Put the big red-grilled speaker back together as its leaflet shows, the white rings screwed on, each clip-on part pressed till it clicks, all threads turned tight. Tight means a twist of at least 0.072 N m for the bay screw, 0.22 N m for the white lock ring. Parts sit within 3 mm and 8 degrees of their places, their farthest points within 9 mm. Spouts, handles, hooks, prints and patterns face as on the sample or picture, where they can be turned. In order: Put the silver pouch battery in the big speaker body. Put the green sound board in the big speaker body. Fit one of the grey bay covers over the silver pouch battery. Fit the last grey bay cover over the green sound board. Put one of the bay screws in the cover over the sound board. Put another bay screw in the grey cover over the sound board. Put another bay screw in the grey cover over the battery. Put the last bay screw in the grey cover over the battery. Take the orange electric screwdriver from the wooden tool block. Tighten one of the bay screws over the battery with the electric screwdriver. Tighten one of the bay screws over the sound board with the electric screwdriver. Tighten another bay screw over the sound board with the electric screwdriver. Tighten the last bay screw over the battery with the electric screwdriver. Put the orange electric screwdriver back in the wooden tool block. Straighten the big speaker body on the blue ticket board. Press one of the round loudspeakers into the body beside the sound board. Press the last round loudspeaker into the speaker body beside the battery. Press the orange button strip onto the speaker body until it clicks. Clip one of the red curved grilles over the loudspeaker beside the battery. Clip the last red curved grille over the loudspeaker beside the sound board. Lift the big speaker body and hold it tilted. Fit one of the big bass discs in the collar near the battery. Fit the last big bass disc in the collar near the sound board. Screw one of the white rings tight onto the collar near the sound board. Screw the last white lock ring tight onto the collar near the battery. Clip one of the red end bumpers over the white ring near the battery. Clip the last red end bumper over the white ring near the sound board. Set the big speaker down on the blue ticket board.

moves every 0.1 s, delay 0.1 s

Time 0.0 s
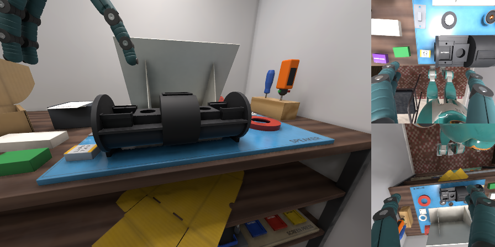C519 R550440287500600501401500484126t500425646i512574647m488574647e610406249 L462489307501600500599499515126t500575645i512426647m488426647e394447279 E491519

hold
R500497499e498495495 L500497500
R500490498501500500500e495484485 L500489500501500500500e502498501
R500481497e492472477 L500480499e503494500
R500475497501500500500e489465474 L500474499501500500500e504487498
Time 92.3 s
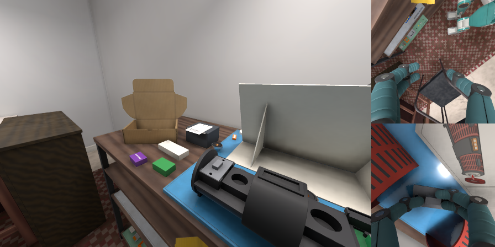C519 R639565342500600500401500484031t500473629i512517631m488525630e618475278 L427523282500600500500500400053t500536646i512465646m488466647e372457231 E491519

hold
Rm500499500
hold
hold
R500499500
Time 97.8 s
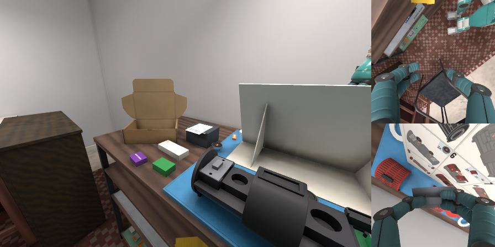C519 R620516337500600500400500507023t500480629i512519630m488520630e626446263 L427523282500600500500500400053t500536646i512465646m488466647e372457231 E491519

R472450492e497481494
R471451492
R469454491
R462464488
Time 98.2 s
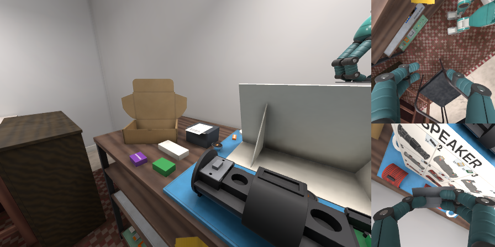C519 R607495333499600500400499507023t500480629i512519630m488520630e625438260 L427523282500600500500500400053t500536646i512465646m488466647e372457231 E491519

R454476486
R448488485499500499500
R445496485
R445500484e488489508
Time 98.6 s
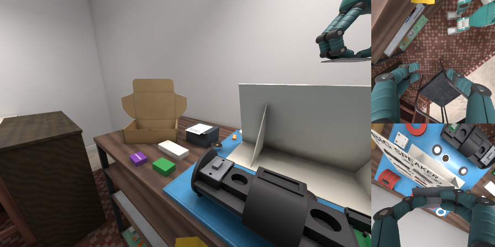C519 R585488327501600500400501507023t500480629i512519630m488520630e621435262 L427523282500600500500500400053t500536646i512465646m488466647e372457231 E491519

R445501484
R446501483
R448504484
R458522488
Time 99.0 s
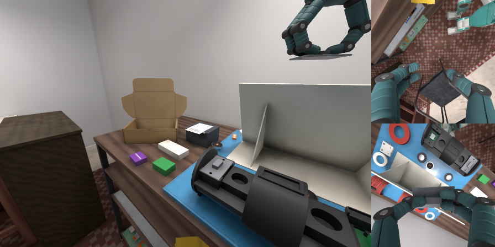C519 R564488320500600500400500507023t500480629i512519630m488520630e616431266 L427522282500600500500500400053t500536646i512465646m488466647e372457231 E491519

R471540492
R486551496e494510512
R496554499
R500548500
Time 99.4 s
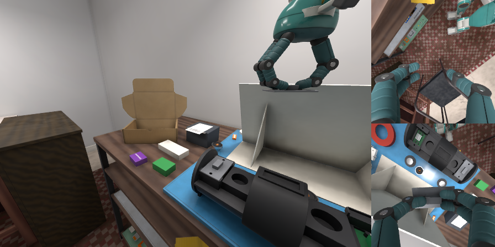C519 R553506317500600499400500507023t500480629i512519630m488520630e611433272 L427523282500600500500500400053t500536646i512465646m488466647e372457231 E491519

R501541500
R500528500
R500517499
R501507500
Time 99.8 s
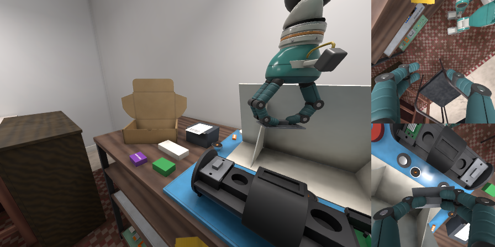C519 R552522317500600499400500507023t500480629i512519630m488520630e610439276 L427523282500600500500500400053t500536646i512465646m488466647e372457231 E491519

R501502500
hold
hold
B500501497
B499505487
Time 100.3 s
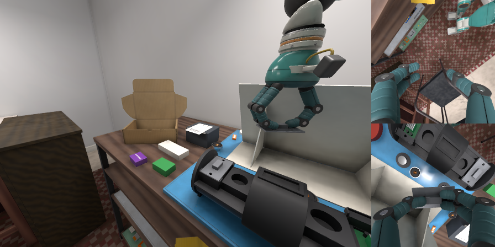C519 R553523317500600499400500507023t500480629i512519630m488520630e610439277 L427523282500600500500500400053t500536646i512465646m488466647e372457231 E491519

B498511474
B497516461
B497520449
B496524440
